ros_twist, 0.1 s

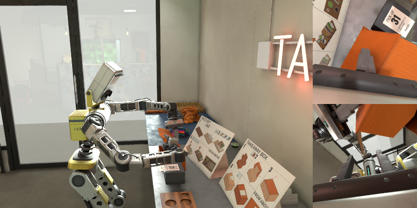R 467 -186 211, -29 96 3, -21 -4 -98, 55. L 551 -87 184, 13 -39 -91, -94 -33 0, 0. Base. Camera 366 -1575 757, 4 97 -22, 100 -4 -2

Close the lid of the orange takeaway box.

right_twist: {linear: {x: 0.008, y: -0.015, z: -0.023}, angular: {x: -0.70, y: -0.33, z: 0.42}}
right_gripper: {position: 0.095}
left_twist: {linear: {x: -0.002, y: -0.002, z: -0.009}, angular: {x: 0.00, y: 0.00, z: 0.00}}
left_gripper: {position: 0.000}
cmd_vel: {linear: {x: 0.000, y: 0.000}, angular: {z: 0.00}}
